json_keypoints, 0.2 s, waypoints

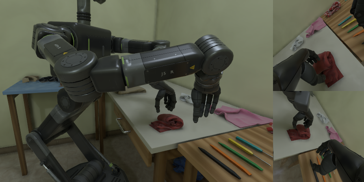R 573 -161 938, 0 0 -100, 8 100 0, 37, tips 15 21 124, 21 73 125, 4 73 125, -12 73 122, -28 75 109. L 443 -18 885, -2 -2 -100, -67 -74 2, 51, tips 15 -14 124, 21 -80 125, 4 -80 125, -12 -81 122, -27 -83 109. Base. Camera 553 -667 1139, -34 90 -26, 93 36 4
{"right": {"points": [573.2, -160.8, 1057.8, 571.1, -189.1, 937.7, 575.6, -132.3, 937.8], "thumb": [15.3, 20.8, 124.1], "index": [21.0, 72.9, 124.9], "middle": [4.0, 72.6, 124.8], "ring": [-12.3, 72.8, 121.6], "little": [-27.5, 75.1, 109.0]}, "left": {"points": [445.2, -15.5, 1004.6, 419.4, -44.1, 885.4, 467.0, 9.1, 883.8], "thumb": [15.1, -14.0, 124.0], "index": [20.8, -80.4, 125.1], "middle": [4.1, -80.3, 125.3], "ring": [-12.4, -80.5, 121.5], "little": [-27.4, -82.6, 109.1]}, "base": [0.0, 0.0, 0.000]}

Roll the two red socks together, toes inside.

{"right": {"points": [573.1, -160.1, 1058.0, 570.9, -188.5, 938.1, 576.0, -132.3, 937.9], "thumb": [15.3, 20.9, 124.1], "index": [21.0, 73.0, 124.9], "middle": [4.4, 71.8, 124.6], "ring": [-12.0, 72.3, 121.2], "little": [-27.3, 75.5, 109.4]}, "left": {"points": [439.5, -20.2, 1004.6, 414.5, -48.1, 885.1, 462.2, 5.0, 884.1], "thumb": [15.2, -13.6, 124.1], "index": [20.7, -80.7, 125.1], "middle": [4.0, -80.7, 125.2], "ring": [-12.3, -80.8, 121.6], "little": [-27.3, -82.8, 109.1]}, "base": [0.2, -0.2, -0.001]}
